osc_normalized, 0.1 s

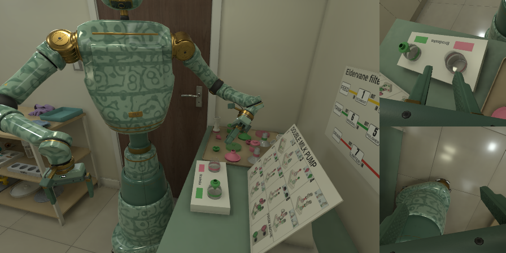R 362 -243 864, 0 0 -100, 0 -100 0, 110. L 298 382 964, 27 -69 -67, -84 17 -52, 32. Base. Camera 976 12 1366, -88 25 -40, 27 96 0

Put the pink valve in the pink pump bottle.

[0.000, 0.000, 0.000, 0.000, 0.000, 0.000, -1.00, -0.165, 0.054, -0.036, 0.143, -0.049, -0.109, 0.41, 0.000, 0.000, 0.000]
